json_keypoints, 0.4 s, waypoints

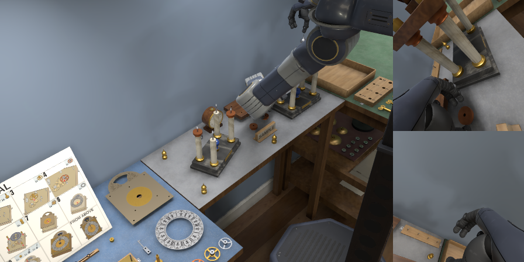R 416 -365 1133, 0 0 -100, 93 -36 0, 42, tips 14 18 124, 24 75 125, 6 75 125, -10 40 66, -22 39 59. L 421 -117 854, 7 2 -100, -13 99 1, 42, tips 15 -18 125, 24 -76 126, 6 -76 125, -10 -40 66, -22 -39 60. Base. Camera -210 1108 1889, 49 -60 -63, -80 -59 -7
{"right": {"points": [416.0, -365.3, 1252.6, 386.8, -354.0, 1132.7, 445.0, -376.1, 1132.5], "thumb": [14.4, 17.8, 124.5], "index": [24.1, 75.0, 125.3], "middle": [6.2, 75.2, 125.1], "ring": [-9.6, 40.4, 65.9], "little": [-21.7, 39.3, 59.1]}, "left": {"points": [413.1, -118.8, 973.5, 416.8, -86.1, 854.0, 425.1, -147.9, 853.6], "thumb": [15.0, -18.2, 124.5], "index": [24.2, -75.6, 125.8], "middle": [6.2, -75.6, 125.5], "ring": [-9.9, -40.4, 65.8], "little": [-21.7, -38.7, 59.8]}, "base": [0.0, 0.0, 0.000]}

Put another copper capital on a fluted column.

{"right": {"points": [416.1, -364.8, 1252.7, 387.0, -353.5, 1132.8, 445.1, -375.6, 1132.7], "thumb": [14.5, 17.7, 124.5], "index": [24.1, 75.1, 125.3], "ring": [-9.7, 40.6, 65.4], "little": [-21.6, 39.3, 59.2]}, "left": {"points": [413.8, -118.3, 957.8, 417.7, -85.9, 838.1, 426.5, -148.2, 838.1], "index": [24.1, -76.4, 125.8], "ring": [-9.9, -40.6, 65.7], "little": [-21.5, -38.7, 59.9]}, "base": [0.0, 0.1, 0.000]}
